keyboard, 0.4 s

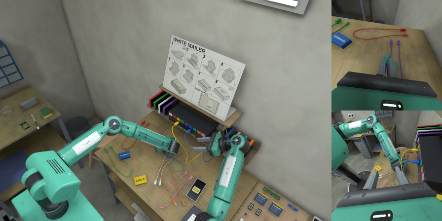R 152 905 706, -82 46 35, 40 0 92, 50. L -77 1197 947, -54 59 61, 75 0 67, 8. Base. Camera 1256, -1 69 72, 100 1 0

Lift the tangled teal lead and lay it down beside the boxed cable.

L> r74 s22 k8 q2 l8 x8
